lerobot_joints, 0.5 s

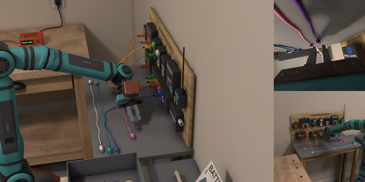R joints -27 -1 118 -56 79 115, 614 81 40, 31 -76 -57, 93 37 0, 19. Camera 698 -1391 1088, -4 85 -52, 100 3 -3
{"j1.pos": -27.4, "j2.pos": -1.2, "j3.pos": 117.8, "j4.pos": -56.4, "j5.pos": 79.2, "j6.pos": 115.5, "grip.pos": 18}

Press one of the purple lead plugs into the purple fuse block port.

{"j1.pos": -26.6, "j2.pos": -0.8, "j3.pos": 118.6, "j4.pos": -56.9, "j5.pos": 78.0, "j6.pos": 116.0, "grip.pos": 18}
